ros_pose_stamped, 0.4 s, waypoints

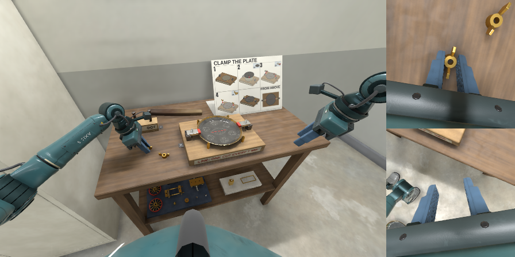R 442 -348 157, 23 24 -94, 76 -65 1, 40. L 521 197 17, 7 -33 -94, -97 -22 0, 19. Base. Head 0 41. Camera 114 0 481, 76 0 -66, 0 -100 0
right_pose: {position: {x: 0.4419, y: -0.3481, z: 0.1566}, orientation: {x: -0.895, y: -0.413, z: -0.155, w: 0.064}}
right_gripper: {position: 0.0399}
left_pose: {position: {x: 0.5214, y: 0.1971, z: 0.0166}, orientation: {x: 0.771, y: -0.613, z: 0.134, w: 0.110}}
left_gripper: {position: 0.0186}
base: {forward: 0.0000, left: 0.0000, turn_left: 0.000}
head: {pan: -0.002, tilt: 0.715}

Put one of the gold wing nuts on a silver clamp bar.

right_pose: {position: {x: 0.4420, y: -0.3479, z: 0.1565}, orientation: {x: -0.895, y: -0.413, z: -0.156, w: 0.064}}
left_pose: {position: {x: 0.5319, y: 0.1395, z: 0.0731}, orientation: {x: 0.797, y: -0.578, z: 0.140, w: 0.103}}
left_gripper: {position: 0.0004}
